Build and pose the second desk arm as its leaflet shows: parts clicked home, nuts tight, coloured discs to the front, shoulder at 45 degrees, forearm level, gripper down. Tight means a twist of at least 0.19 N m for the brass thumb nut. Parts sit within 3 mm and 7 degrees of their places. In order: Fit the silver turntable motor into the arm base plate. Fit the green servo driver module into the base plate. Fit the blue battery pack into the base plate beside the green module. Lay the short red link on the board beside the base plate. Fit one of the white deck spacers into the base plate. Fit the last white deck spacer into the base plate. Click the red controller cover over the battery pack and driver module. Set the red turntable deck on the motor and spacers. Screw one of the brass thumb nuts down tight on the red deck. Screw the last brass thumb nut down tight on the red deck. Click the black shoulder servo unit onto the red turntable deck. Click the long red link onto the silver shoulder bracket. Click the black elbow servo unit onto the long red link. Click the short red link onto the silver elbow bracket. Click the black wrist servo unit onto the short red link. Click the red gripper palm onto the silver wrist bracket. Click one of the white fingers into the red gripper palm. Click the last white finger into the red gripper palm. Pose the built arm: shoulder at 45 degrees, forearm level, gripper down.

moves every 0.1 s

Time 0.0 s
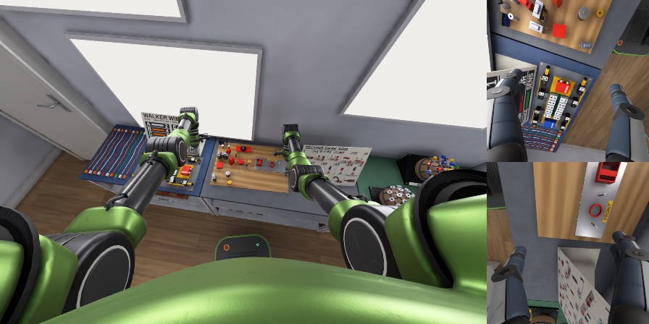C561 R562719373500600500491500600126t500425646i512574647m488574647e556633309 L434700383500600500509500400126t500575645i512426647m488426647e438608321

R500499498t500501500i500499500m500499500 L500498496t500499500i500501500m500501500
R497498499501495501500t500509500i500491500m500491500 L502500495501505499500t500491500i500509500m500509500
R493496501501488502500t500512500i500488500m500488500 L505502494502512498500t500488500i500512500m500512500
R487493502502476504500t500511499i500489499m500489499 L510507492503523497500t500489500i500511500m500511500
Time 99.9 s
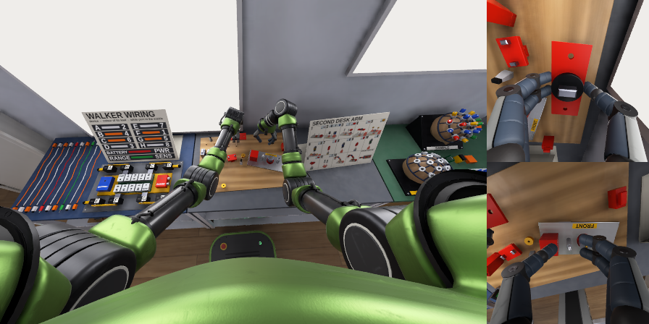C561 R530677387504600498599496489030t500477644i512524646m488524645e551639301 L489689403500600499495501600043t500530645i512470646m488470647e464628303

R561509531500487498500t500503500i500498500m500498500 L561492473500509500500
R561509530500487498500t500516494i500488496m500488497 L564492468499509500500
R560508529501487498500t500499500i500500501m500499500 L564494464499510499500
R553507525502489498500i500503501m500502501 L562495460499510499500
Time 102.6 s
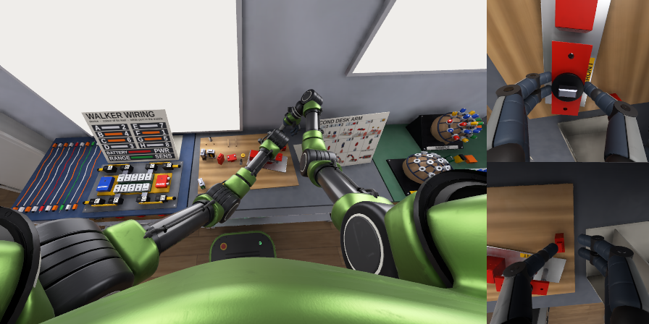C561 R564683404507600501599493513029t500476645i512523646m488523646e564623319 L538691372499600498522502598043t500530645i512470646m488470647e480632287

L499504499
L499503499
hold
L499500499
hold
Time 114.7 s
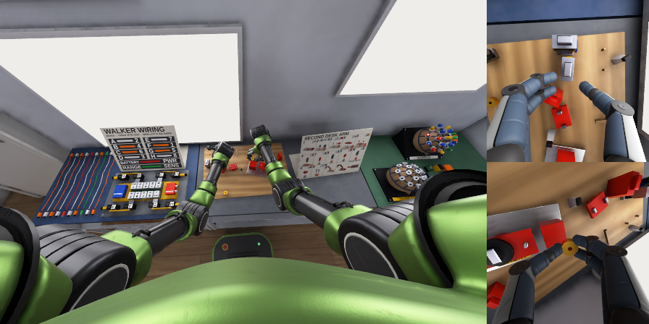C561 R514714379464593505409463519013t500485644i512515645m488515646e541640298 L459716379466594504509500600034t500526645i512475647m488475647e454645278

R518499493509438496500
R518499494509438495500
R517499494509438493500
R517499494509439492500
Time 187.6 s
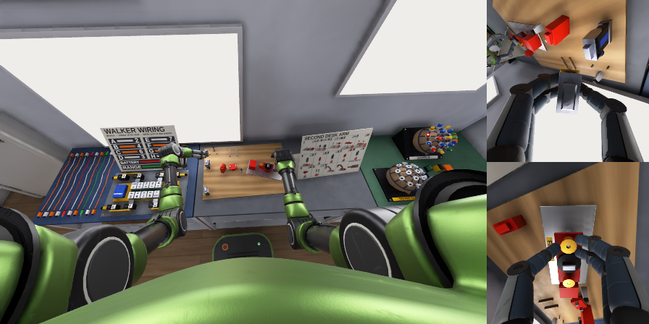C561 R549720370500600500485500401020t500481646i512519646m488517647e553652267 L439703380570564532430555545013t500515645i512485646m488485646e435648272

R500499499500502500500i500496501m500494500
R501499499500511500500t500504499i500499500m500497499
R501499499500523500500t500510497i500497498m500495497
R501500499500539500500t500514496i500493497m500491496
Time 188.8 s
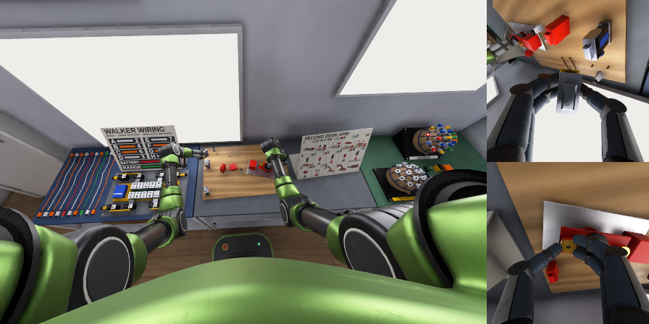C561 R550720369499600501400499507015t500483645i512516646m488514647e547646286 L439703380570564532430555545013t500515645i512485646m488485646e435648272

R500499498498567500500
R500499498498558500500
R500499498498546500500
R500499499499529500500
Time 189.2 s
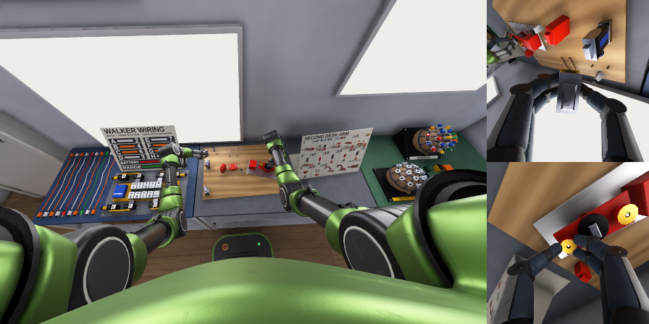C561 R550720369500600501426500567015t500483645i512516646m488515647e547641298 L439703380570564532430555545013t500515645i512485646m488485646e435648272

Rt500511496i500493497
Rt500509497i500494498m500491497
Ri500495498m500492497
Rt500508497
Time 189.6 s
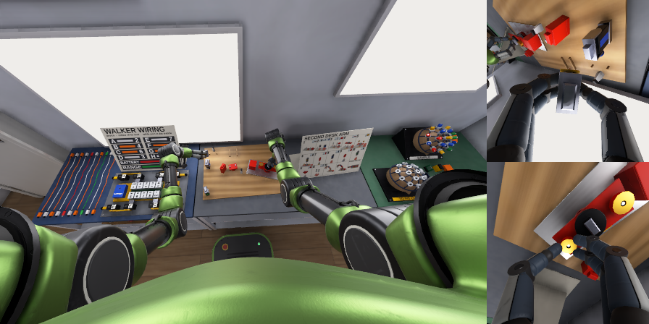C561 R550720369500600500435500576016t500483645i512516646m488515647e548639300 L439703380570564532430555545013t500515645i512485646m488485646e435648272

hold
Rt500504499i500497499m500496499
R500498499t500501500i500499500m500499500
R500498499500495500500t500499500i500501500m500502500
R500498499500485500500t500498500i500503500m500503500
R500498499500469500500t500497500i500504500m500504500
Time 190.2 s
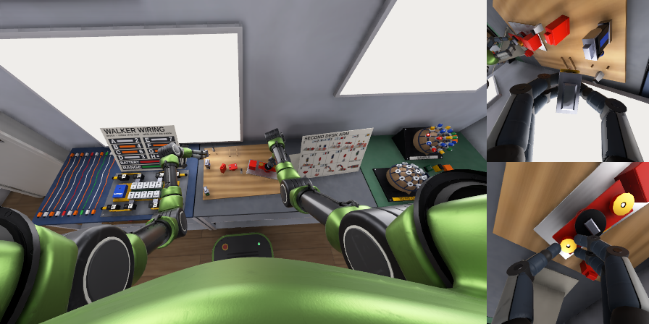C561 R549720369500600500431500573020t500481645i512518646m488517647e548640299 L439703380570564532430555545013t500515645i512485646m488485646e435648272

R500499499500453500500t500495500i500504500m500507500
R501499499500442500500t500497500
R501499499501435500500t500498500i500502500
R501499499501433500500
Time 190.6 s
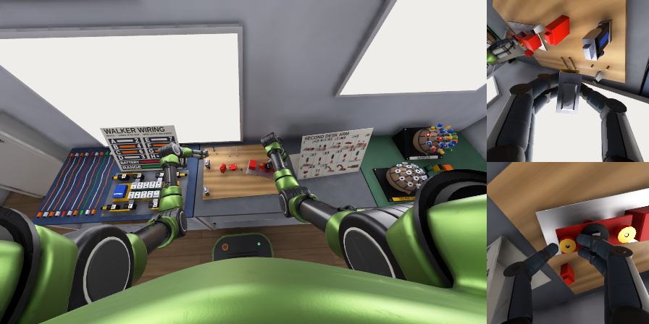C561 R549720369499600500403499523029t500477645i512522646m488523647e547644290 L439703380570564532430555545013t500515645i512485646m488485646e435648272

R501499499501432499500
R501499499501432499500
R501499499501431499500
R501499499502431499500
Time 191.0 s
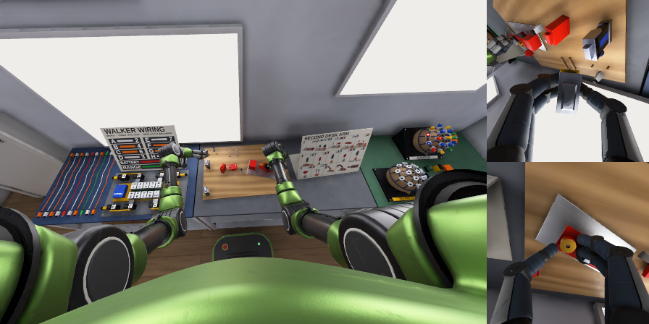C561 R549720369499600499414498450029t500476645i512522646m488524647e549649277 L439703380570564532430555545013t500515645i512485646m488485646e435648272

R500499499502431500500
R501498500502438500500
R501498501503448500500
R501499501503463500500
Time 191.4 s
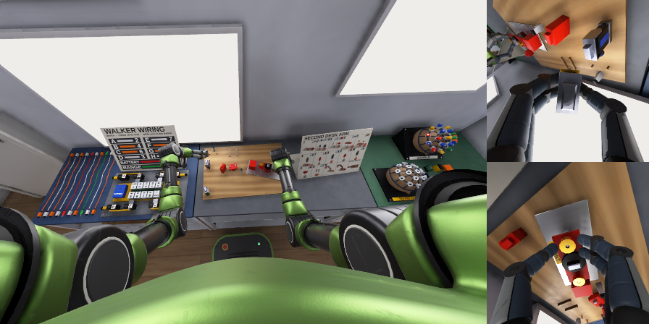C560 R549720369500600499467499406029t500476645i512522646m488524647e552652268 L439703380570564532430555545013t500515645i512485646m488485646e435648272

R501500500502479500500
R500501499
R500501499
hold
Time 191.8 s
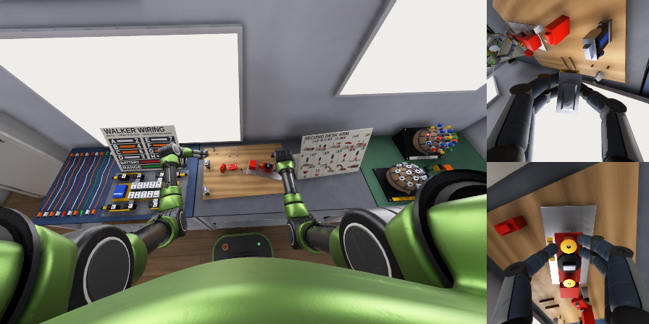C561 R549720370500600500485500401029t500476645i512522646m488524647e553652266 L439703380570564532430555545013t500515645i512485646m488485646e435648272

hold
hold
R500499499500499500500t500505500i500496500m500494499
hold
Rt500505500i500496500m500494499
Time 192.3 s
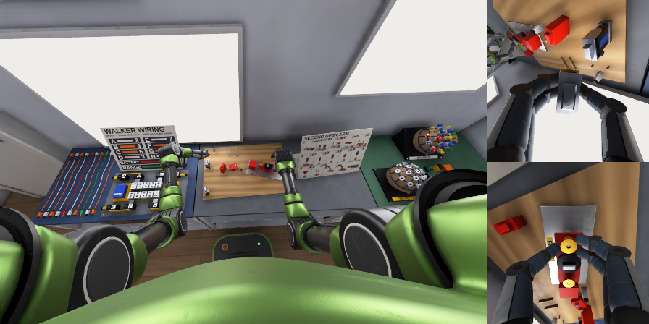C561 R549720370500600500486500401022t500480645i512519646m488519646e553652267 L439703380570564532430555545013t500515645i512485646m488485646e435648272

Rt500505500i500496500m500495500
R500500499t500499500i500496500m500496500
R500500499500502500500t500499500i500496500m500496500
R500500499500511500500t500504499i500499500m500499500
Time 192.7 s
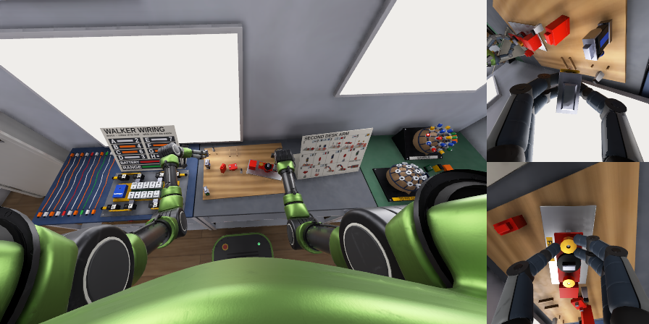C560 R549720370500600500485500401019t500480646i512517647m488516647e553652267 L439703380570564532430555545013t500515645i512485646m488485646e435648272

R501500499500523500500t500510496i500496498m500496498
R501500499499539500500t500515495i500493497m500492497
R500500499499553500500t500514495i500492497m500491496
R500500499500562500500
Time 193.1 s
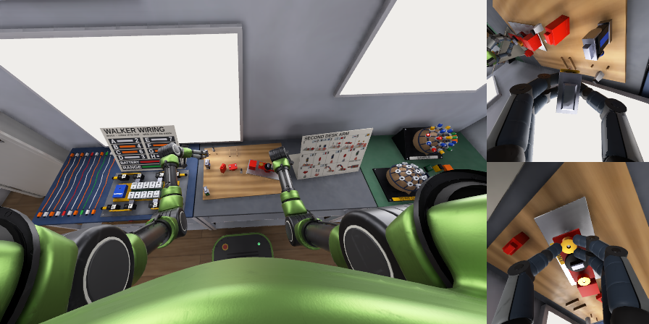C561 R549720370499600499445499417016t500483645i512516646m488515646e551651269 L439704380570564532430555545013t500515645i512485646m488485646e435648272

R500500498501567499500
R500500498500569499500
R500500498500569499500
R500500499499569499500
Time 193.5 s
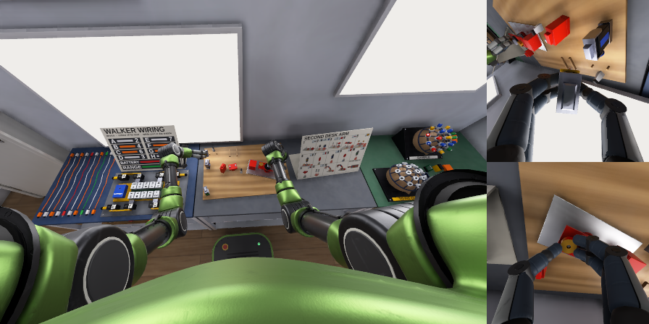C560 R549720370499600501403499477016t500483645i512516646m488515646e549648280 L439703380570564532430555545013t500515645i512485646m488485646e435648272

R500500499499569499500
R500499499499569499500
R499499499499567500500
R499499499499558500500
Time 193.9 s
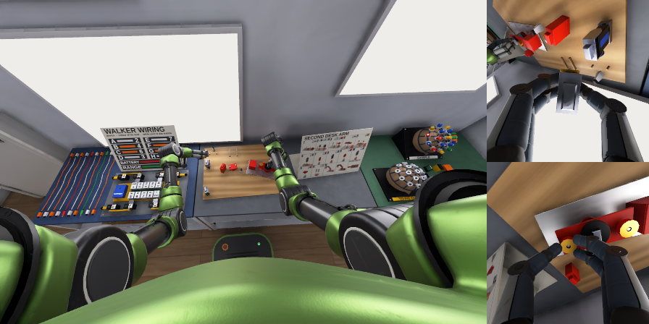C560 R550720369500600501413499550016t500483645i512516646m488515646e547643293 L439703380570564532430555545013t500515645i512485646m488485646e435648272

R500499499498546500500
R500499499498530500500
hold
Li500527486m500526486
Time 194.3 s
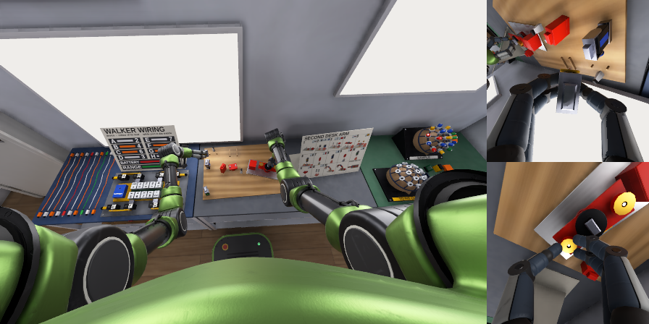C561 R550720369500600500434501575015t500483645i512516646m488515646e548639300 L439703380570564532430555545013t500515645i512485646m488485646e435648272

R499500499500502501500
hold
hold
R499499499t500506498i500496499m500496499
R500498499500498500500t500501500i500499500m500499500
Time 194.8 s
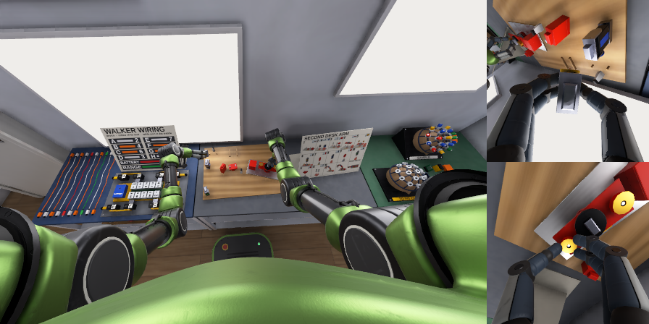C561 R549720369500600500435500576016t500482645i512516646m488516646e548639300 L439703380570564532430555545013t500515645i512485646m488485646e435648272

R500498500500489500500t500499500i500501500m500501500
R500498500500478500500t500498500i500503500m500503500
R500498500501461501500t500497500i500504500m500504500
R500499499501447501500t500497500i500504500m500504500
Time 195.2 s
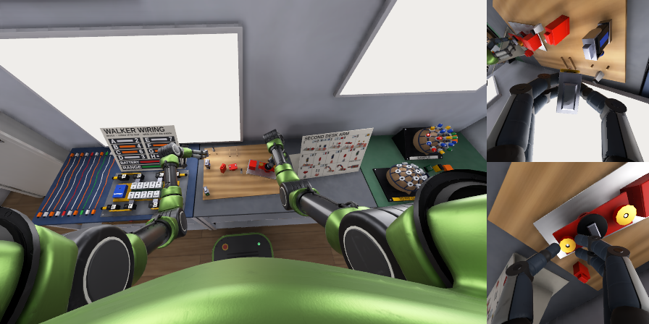C561 R549720369499600500417499555023t500479645i512519646m488519646e547641297 L439703380570564532430555545013t500515645i512485646m488485646e435648272

R501499499501438500500
R501499498501433499500t500498500i500502500m500502500
R501499498501432499500i500502500m500502500
R501499499501432499500t500499500
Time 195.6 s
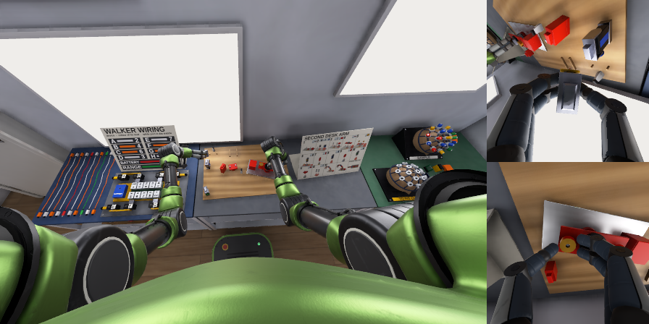C561 R549720369498600499401498485028t500477645i512522646m488521646e548647285 L439703380570564532430555545013t500515645i512485646m488485646e435648272

R501499499501432499500t500499500m500502500
R501499499501432499500m500501501
R501499499502431499500
R501499500502433500500
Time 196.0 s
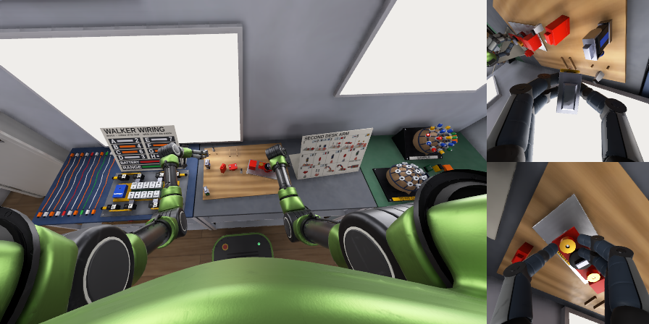C561 R549720369500600498439498421029t500476645i512523646m488523647e550650273 L439703380570564532430555545013t500515645i512485646m488485646e435648272

R501498500502442500500
R501498501503455500500
R501500501502471500500
R501501500
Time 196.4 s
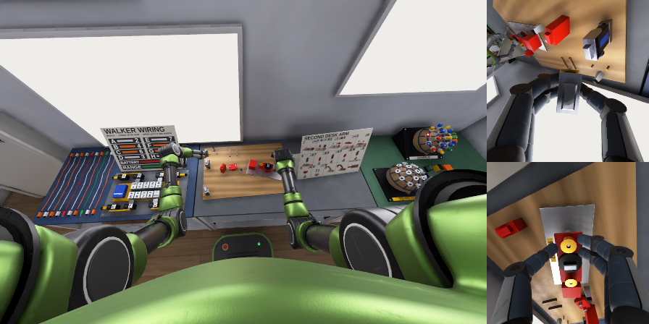C560 R549720370500600500483500401029t500476645i512523646m488523647e552652267 L439703380570564532430555545013t500515645i512485646m488485646e435648272

hold
hold
R500500499
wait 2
Rt500505500i500496500m500494500
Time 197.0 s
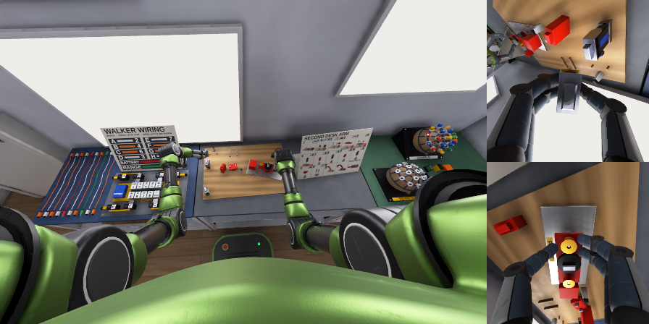C560 R549720370500600500486500401029t500476645i512523646m488523647e553652267 L439703380570564532430555545013t500515645i512485646m488485646e435648272

R500500499500501501500
Rt500505500i500496500m500494500
Rt500505500i500496500m500494500
R500499499t500501500i500496500m500499499
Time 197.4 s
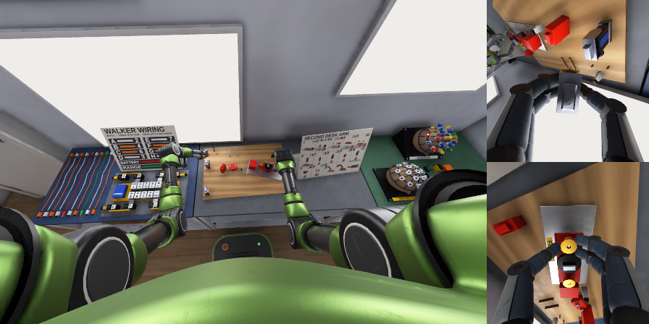C561 R549720370499600500485500401020t500481646i512518646m488517647e553652267 L439703380570564532430555545013t500515645i512485646m488485646e435648272

R500499499500502500500i500496500
R500499499500511500500t500502499i500501500m500497499
R500500499500522500500t500507498i500498499m500493499
R500500499500539500500t500512496i500494498m500490498
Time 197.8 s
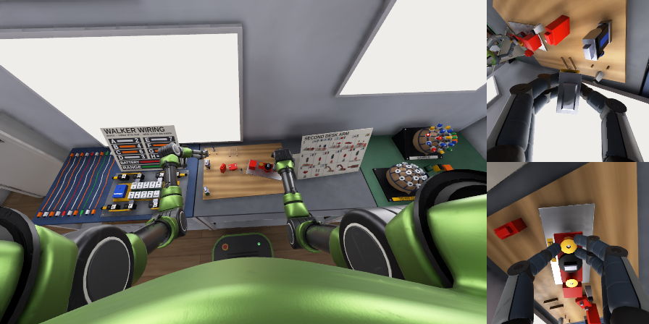C560 R549720370499600500475499403018t500481646i512517646m488517647e552652267 L439703380570564532430555545013t500515645i512485646m488485646e435648272

R500500499500553500500t500514495i500491497m500488496
R501500498500563499500m500490496
R501500498500567499500i500492497
R501500498500569499500m500492497
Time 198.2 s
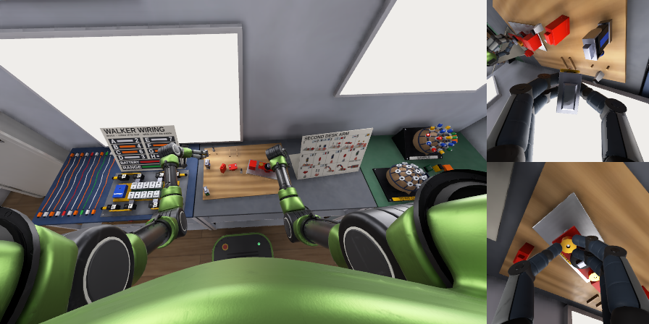C561 R549720370498600500423499436014t500483645i512515646m488513646e550650274 L439703380570564532430555545013t500515645i512485646m488485646e435648272

R500499498499569499500
R500499498499569499500
R500499498499569499500
R500500498499569499500
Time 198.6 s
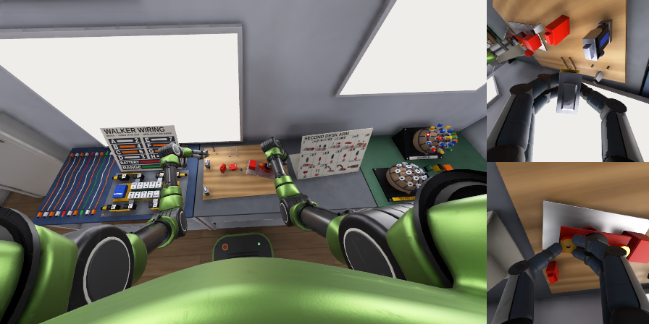C561 R549720370499600501400499507014t500483645i512515646m488513646e547646287 L439703380570564532430555545013t500515645i512485646m488485646e435648272

R500499498498567500500
R500499498498558500500
R500499498498546500500
R499499498498529500500
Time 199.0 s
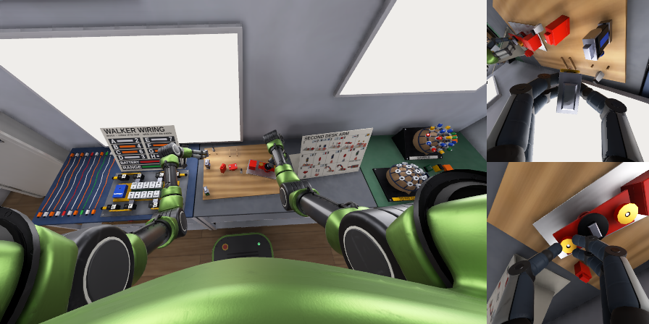C561 R550720369500600501426499567014t500483645i512515646m488514646e547640298 L439703380570564532430555545013t500515645i512485646m488485646e435648272

hold
hold
R499500499500502501500
hold
